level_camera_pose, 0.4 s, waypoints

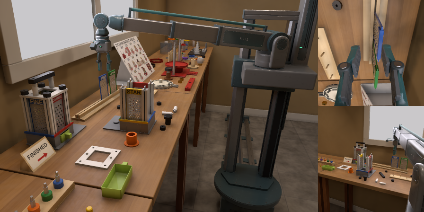R -272 316 1302, 0 100 0, -97 0 25, 34. Base. Camera 508, 1 37 93, 100 -2 0
R432579575500600500403500525034 B500500500

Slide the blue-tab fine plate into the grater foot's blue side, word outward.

R430584578500600500405500532034
